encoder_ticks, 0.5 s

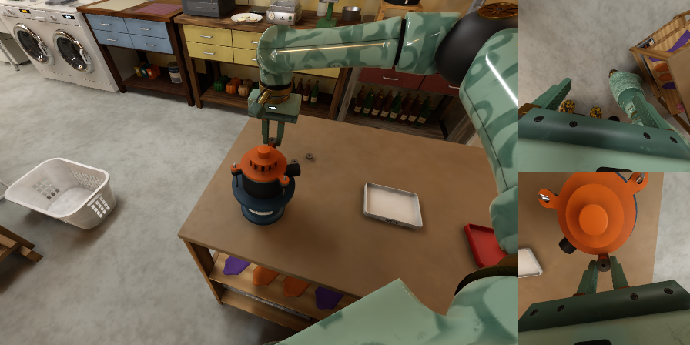R joints 107 40 -109 89 128 -94 113, 518 -237 203, 0 0 -100, 61 79 0, 23. L joints 131 71 -106 104 154 -132 81, 404 401 358, 0 0 -100, 0 -100 0, 110. Torso joints 388. Base. Head -23 48. Camera 122 -31 573, 61 -26 -74, -39 -92 0
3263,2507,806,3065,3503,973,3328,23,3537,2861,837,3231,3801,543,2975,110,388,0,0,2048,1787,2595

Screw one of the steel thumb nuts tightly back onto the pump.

3275,2503,789,3064,3510,986,3427,34,3537,2861,837,3231,3801,543,2975,110,388,0,0,2048,1787,2595
